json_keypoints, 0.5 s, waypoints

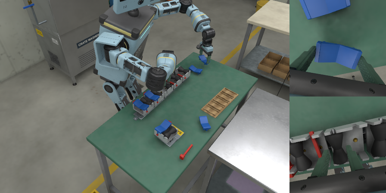R 311 -84 100, 0 0 -100, -34 -94 0, 38. L 492 317 65, 0 0 -100, -67 75 0, 93. Base. Camera 639 -1271 1150, -27 67 -69, 93 36 -3
{"right": {"points": [311.5, -84.9, 219.8, 320.8, -57.0, 99.9, 301.4, -111.7, 99.7]}, "left": {"points": [491.9, 317.1, 185.0, 454.4, 359.3, 65.0, 529.7, 275.2, 65.1]}, "base": [0.0, 0.0, 0.000]}

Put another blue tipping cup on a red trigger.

{"right": {"points": [356.7, -161.2, 242.8, 357.8, -134.7, 123.0, 355.1, -186.7, 122.7]}, "left": {"points": [454.0, 239.0, 260.4, 414.9, 274.5, 140.1, 494.7, 203.1, 140.8]}}
